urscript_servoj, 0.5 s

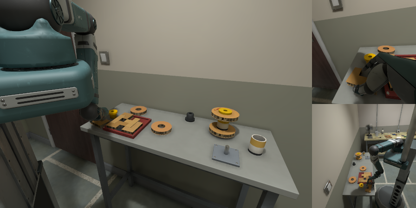R joints -68 81 124 -82 60, 182 401 45, -30 66 -69, 91 41 0, 34, tips 15 12 125, 15 79 125, 6 43 74. Torso joints 867. Base. Camera 113 -414 439, 45 81 -38, 87 -49 -1
servoj([-1.1867, 1.4187, 2.1623, -1.4295, 1.0515])
rq_move(164)
set_thumb([0.015, 0.012, 0.125])
set_index([0.015, 0.079, 0.125])
set_middle([0.006, 0.043, 0.074])
set_torso([0.867])
set_base([0.000, 0.000, 0.0000])

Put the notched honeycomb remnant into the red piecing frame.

servoj([-1.1895, 1.4474, 2.1325, -1.4286, 1.0518])
rq_move(184)
set_thumb([0.015, 0.018, 0.125])
set_index([0.015, 0.073, 0.125])
set_middle([0.006, 0.043, 0.072])
set_base([0.000, 0.000, -0.0001])
